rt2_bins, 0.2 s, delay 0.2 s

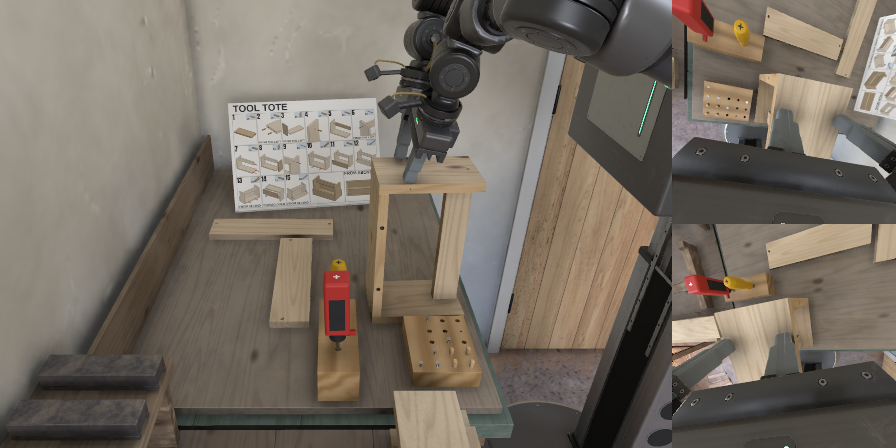R 499 -53 348, 19 25 -95, 10 -97 -24, 0. L 493 45 348, 22 -23 -95, 0 -97 24, 0. Base. Camera 631 883 741, -1 -86 -51, -100 1 1

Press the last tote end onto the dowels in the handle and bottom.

0 132 124 139 136 132 121 162 135 136 137 131 131 128 162 128 128 128
